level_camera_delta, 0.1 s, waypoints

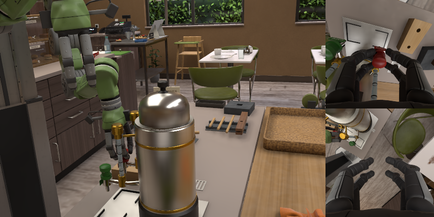R -167 129 642, 5 100 1, 27 -1 -96, 26, tips 18 -21 147, 18 21 147, -18 21 147, -18 -21 147. L -146 428 942, 13 99 0, 14 -1 99, 21, tips 19 20 146, 18 -17 146, -18 -18 146, -18 18 146. Base. Camera 1331, -1 29 96, 100 5 0

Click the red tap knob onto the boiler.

R500500500500500500499i500500500m500500500r500500500 L499500500500500499507t499502500i500496500m500495500r500504500 B500499500
